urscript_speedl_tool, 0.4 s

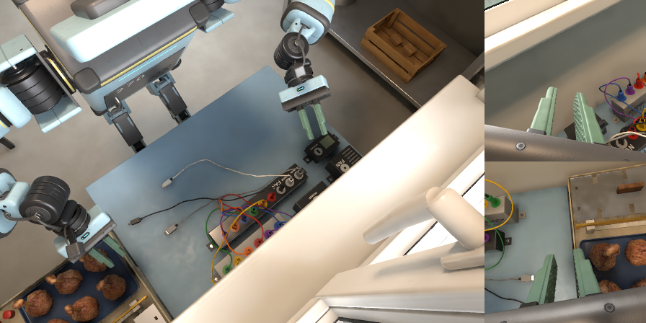R -270 794 94, 41 82 -40, -69 0 -72, 23. L 196 706 372, 29 27 -92, -85 52 -11, 23. Base. Camera 991, 2 92 39, 100 -3 0

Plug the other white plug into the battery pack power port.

speedl(in_tool([0.000, 0.000, 0.000, 0.00, 0.00, 0.00]), a=5) # right
rq_move(202) # right
speedl(in_tool([0.158, 0.153, 0.021, -0.27, 0.76, 0.84]), a=5) # left
rq_move(202) # left
set_base([0.000, 0.000, 0.000])
